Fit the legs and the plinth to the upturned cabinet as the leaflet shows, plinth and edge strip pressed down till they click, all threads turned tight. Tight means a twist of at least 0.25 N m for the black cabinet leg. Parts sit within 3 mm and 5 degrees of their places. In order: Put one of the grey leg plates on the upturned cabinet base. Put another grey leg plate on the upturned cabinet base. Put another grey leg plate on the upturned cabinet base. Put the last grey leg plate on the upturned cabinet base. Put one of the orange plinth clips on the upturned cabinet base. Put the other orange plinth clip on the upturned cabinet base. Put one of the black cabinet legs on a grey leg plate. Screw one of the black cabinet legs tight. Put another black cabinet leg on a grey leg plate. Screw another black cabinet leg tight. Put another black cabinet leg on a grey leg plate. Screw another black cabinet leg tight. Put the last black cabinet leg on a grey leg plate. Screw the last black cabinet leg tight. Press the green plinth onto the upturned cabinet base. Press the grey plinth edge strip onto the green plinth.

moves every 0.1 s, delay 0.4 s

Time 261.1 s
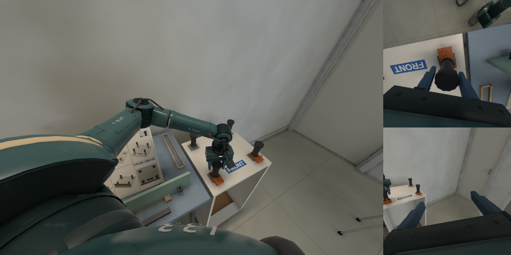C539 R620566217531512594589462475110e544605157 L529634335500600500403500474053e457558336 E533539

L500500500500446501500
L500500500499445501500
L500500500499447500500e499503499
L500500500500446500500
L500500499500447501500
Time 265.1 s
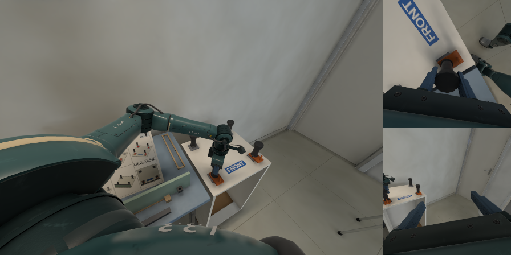C539 R620567217531512594589462475110e544605158 L529635335500600500448500415046e457560336 E533539

L500499503501554499500
L500499503501554499500
L501499503501554499500
L501499503501554498500
L501499503501554498500e500491502
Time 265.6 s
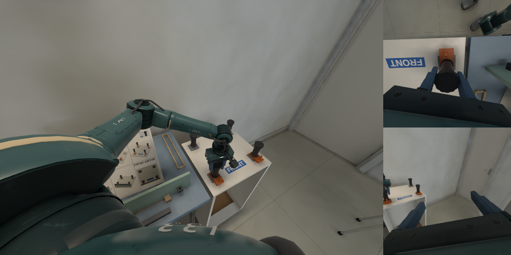C539 R620566217531512594589462475110e544605158 L529635335499600500400499498046e458557337 E533539

L502499503500553498500
L502499502500549499500
L502499502500531499500
L502499502500512499500
hold
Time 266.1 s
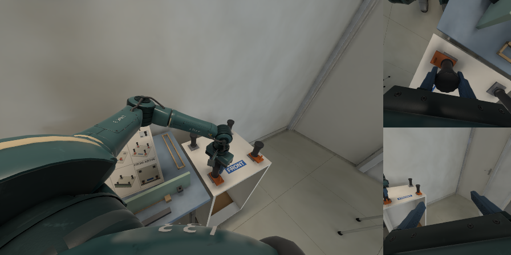C539 R620566217531512594589462475110e544605158 L529634335499600501445499584046e459554337 E533539

hold
L502499501500500499510
L502499501500500499507
hold
hold
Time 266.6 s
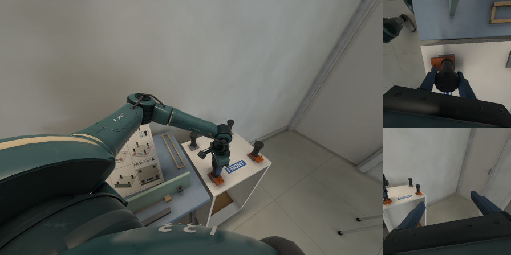C539 R620566217531512594589462475110e544605158 L529634335499600501480499598046e459553337 E533539

L500500500500496500500
L500500500499478500500
L500500500499458500500
L499500501500449500500
L500500500500448500500
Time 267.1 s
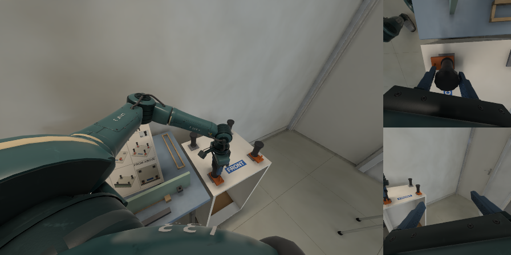C539 R620566217531512594589462475110e544605157 L529634335500600501480499598053e459553337 E533539

L500500500500447500500
L500500500499447500500
L500500500499447500500
L500500500500452501500
L500500500500470501500
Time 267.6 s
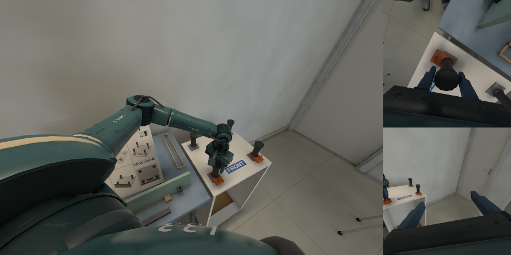C539 R620566217531512594589462475110e544605157 L529634335500600501416500554053e458556337 E533539

L500500500500489500500
L500500500
L500500500500501500484
L500500500500501500500
hold
